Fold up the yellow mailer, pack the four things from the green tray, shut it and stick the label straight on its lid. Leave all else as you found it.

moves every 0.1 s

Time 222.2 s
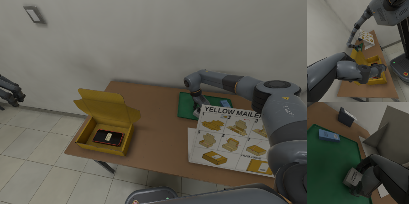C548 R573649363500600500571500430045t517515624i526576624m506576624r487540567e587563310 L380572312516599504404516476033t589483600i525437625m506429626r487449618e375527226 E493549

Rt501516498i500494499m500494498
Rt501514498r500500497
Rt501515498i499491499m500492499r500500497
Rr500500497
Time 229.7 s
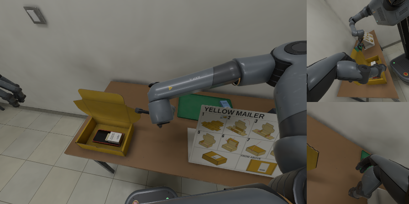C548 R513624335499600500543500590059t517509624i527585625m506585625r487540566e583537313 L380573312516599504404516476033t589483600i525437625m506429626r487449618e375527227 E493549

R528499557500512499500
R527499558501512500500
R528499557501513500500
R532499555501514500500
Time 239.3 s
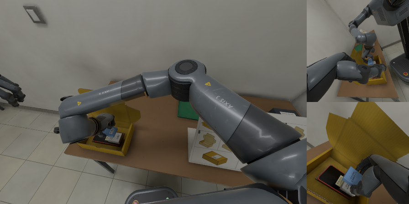C548 R441625318501600499519500598041t517517624i526574625m506574624r486543557e521549313 L380572312516599504404516476033t589483600i525437625m506429626r487449618e375527226 E493549

R450509514501498502500
R467521510
R484532506e485523487
R495534504e493528491
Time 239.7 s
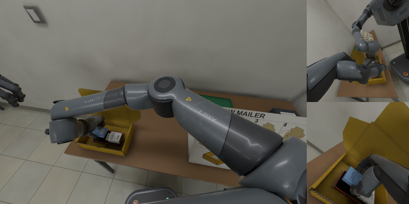C548 R429636321500600500518500598041t517517624i526574625m506574624r486543557e509556305 L380572312516599504404516476033t589483600i525437625m506429626r487449618e375527227 E493549

R499530503e499526494
R501524502e501519496
R501518501
R501510501
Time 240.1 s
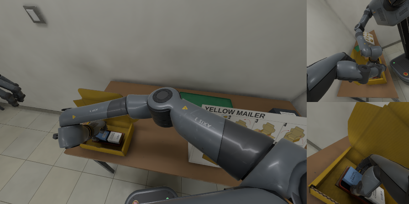C548 R429645322500600500518500598041t517517624i526574625m506574624r486543557e508564303 L380572312516599504404516476033t589483600i525437625m506429626r487449618e375527226 E493549

hold
hold
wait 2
R500500500t501511498i500494499m500494498
R500498500t500504500i500498500m500498500
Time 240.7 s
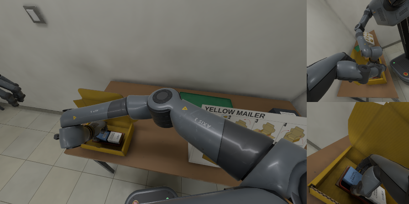C548 R429645322499600500518500598041t517517623i526574625m506574624r486543557e508565303 L380572312516599504404516476033t589483600i525437625m506429626r487449618e375527226 E493549

R500486500t500499500i500501500m500501500
R501471500t500499500i500502500m500502500
R502460500t500499500i500502500m500502500
R503453499500500499500t500498500i500502500m500502500
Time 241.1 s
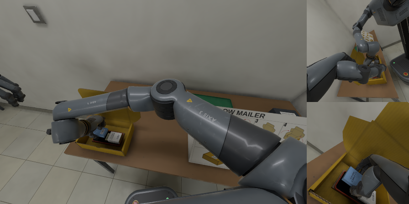C548 R429632322499600500518500598045t517514624i526577625m506576624r486543557e510559305 L380572312516599504404516476033t589483600i525437625m506429626r487449618e375527226 E493549

R511452495t500496500i500505500m500504500r500499502
R520453491t500497500m500504500r500499505e520478515
R528457488500501500500t500499500i500503500r500499505
R533460487499502500500m500502500r500499505e525472514
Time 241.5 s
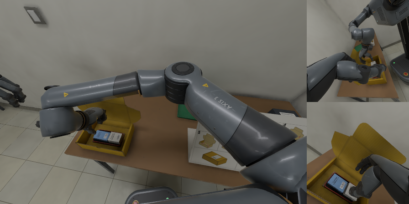C548 R438614318499600501519500598052t516512624i527581625m506580624r487541561e518550312 L380573312516599503404517476033t589483600i525437625m506429626r487449618e375527226 E493549

R535462486499502499500r500499505e525459510
R535462486r500499505e524457506
R536462488500502499500e526458503
R537462490e528459500
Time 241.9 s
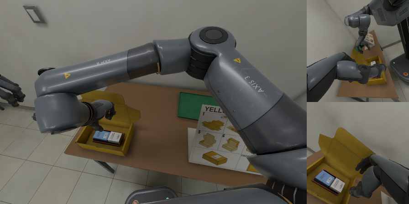C548 R453596313499600501521499598052t517512624i527581625m506581624r487540566e529532315 L380572312516599504404517476033t589483600i525437625m506429626r487449618e375527227 E493549

R538462493499502499500e531457496
R539463496499502499500e536463495
R539464499499502499500e539467493
R538465501499502499500e540470490
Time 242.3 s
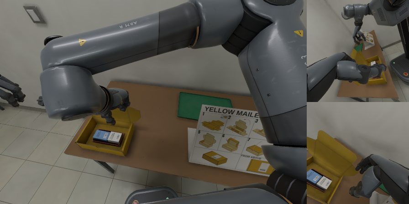C548 R469580311499600501523499597052t517512624i527581625m506581624r487540567e544516313 L380572312516599504404517476033t589483600i525437625m506429626r487449618e375527226 E493549

R534468502e536477489
R530472501499501499500
R526476501
R521481502500501499500
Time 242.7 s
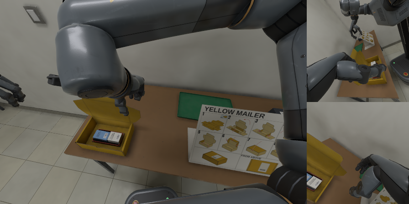C548 R482569312499600500524500597052t517512624i527581625m506581624r487540567e559508310 L380572312516599504404517476033t589483600i525437625m506429626r487449618e375527227 E493549

R513489501
hold
hold
hold
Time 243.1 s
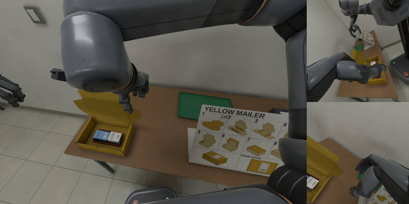C548 R484567312500600500525500597052t517512624i527581625m506581624r487540567e563507308 L380572312516599504404516476033t589483600i525437625m506429626r487449618e375527226 E493549

B500500497
B500500489
B500500476
L502500501 B500500462
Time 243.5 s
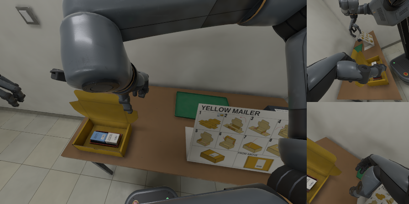C548 R484567312500600500525499597052t517512624i527581625m506581624r487540567e562507310 L380572312516599504404517476033t589483600i525437625m506429626r487449618e376527225 E493549

R502500501 B500500450
L502499502 B500500441
B500500434
B500500428
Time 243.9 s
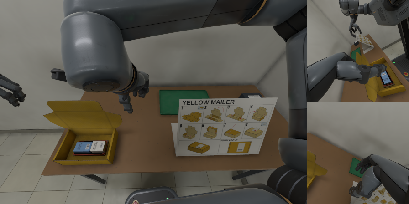C548 R484567312500600500525500597052t517512624i527581625m506581624r487540567e561507310 L381572313516599504404517476033t589483600i525437625m506429626r487449618e375527223 E493549

R501500500500501500500 L501500500 B500500424
B500500421
B500500421
B500500424
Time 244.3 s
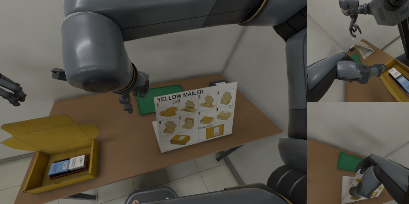C548 R484567312500600500526500597052t517512624i527581625m506581624r487540567e560507310 L381572313516599503404516476033t589483600i525437625m506429626r487449618e375527223 E493549

B500500428
B500500434
B500500442
B500500452
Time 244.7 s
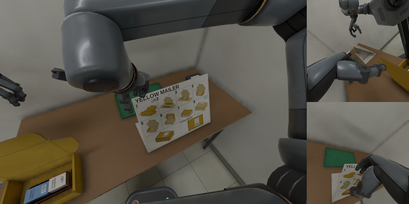C548 R484567312500600500526500597052t517512624i527581625m506581624r487540567e561507309 L381572313516599503404516476033t589483600i525437625m506429626r487449618e375527224 E493549

R499499499 L499500499 B500500464
B500500476
L498500498 B500500489
R498500499500499500500 L498500498 B495500497
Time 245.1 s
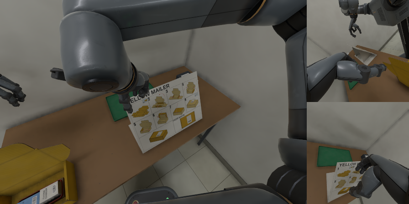C548 R484567312500600500526500597052t517512624i527581625m506581624r487540567e563507308 L380572312516599503404516476033t589483600i525437625m506429626r487449618e375527227 E493549

B482500501
B466500501
B454500501
B446500501
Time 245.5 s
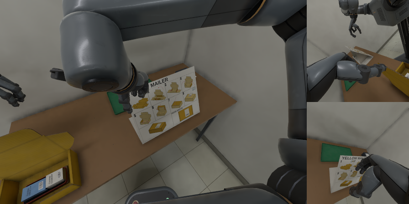C548 R484567312500600500525500597052t517512624i527581625m506581624r487540567e563507311 L380572312516599503404516476033t589483600i525437625m506429626r487449618e375527229 E493549

B443500501
B444500500
B453500500
B465500500
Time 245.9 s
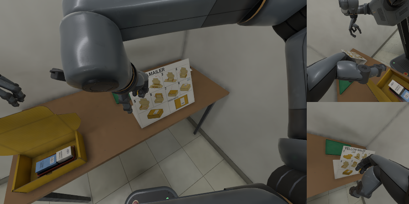C548 R484567312500600501525499597052t517512624i527581625m506581624r487540567e562507311 L380572313516599504404517476033t589483600i525437625m506429626r487449618e375527230 E493549

B480500500
B494500503
B501500513
B501500529
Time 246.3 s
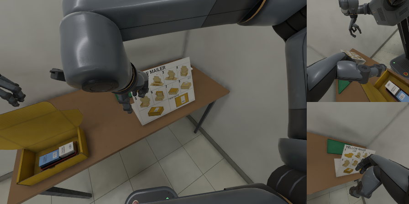C548 R484567312500600500525500597052t517512624i527581625m506581624r487540567e563507307 L380572312516599503404516476033t589483600i525437625m506429626r487449618e375527227 E493549

L499500499 B500500545
L498498494 B500500558
R498498496 L498499494 B500500566
B500500572
